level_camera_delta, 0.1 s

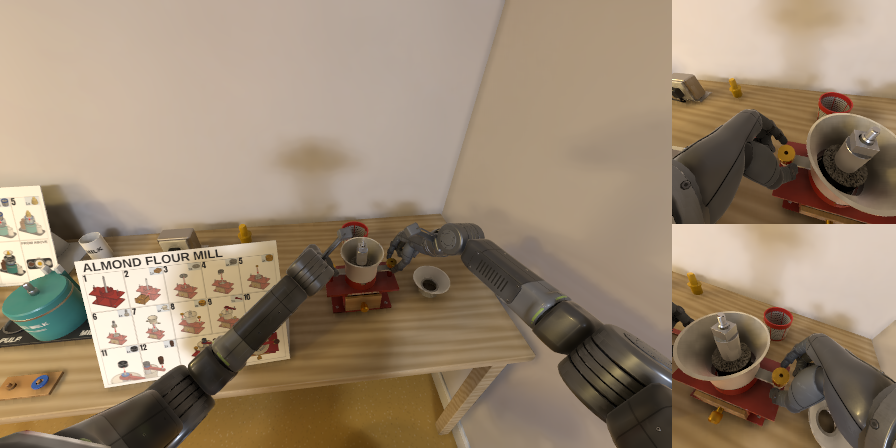R 155 563 527, -42 91 -4, -11 0 99, 21, tips 15 22 124, 15 72 126, 6 44 72, -10 40 63, -21 39 58. L -18 562 509, 44 84 32, 60 0 -80, 20, tips 15 -22 124, 16 -72 126, 6 -44 72, -10 -40 65, -22 -39 58. Base. Camera 693, 0 63 78, 100 0 0

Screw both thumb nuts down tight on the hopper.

R500500499500505504501t500500500i500500500m500500501r500500501l501500502 L500500499498505503501t500500500i500500500m499500502r500500501l501500502
